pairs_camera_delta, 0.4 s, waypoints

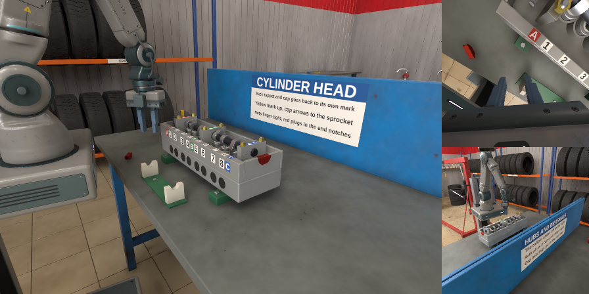R -232 -60 810, 2 94 34, 97 6 -23, 32. Base. Camera 1156, -1 -94 -34

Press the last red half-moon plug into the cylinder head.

position x=-110 y=+53 z=+98 rotation rx=+0.2 ry=-13.1 rz=-4.6 | base forward=+0 left=+0 turn_left=+0.0
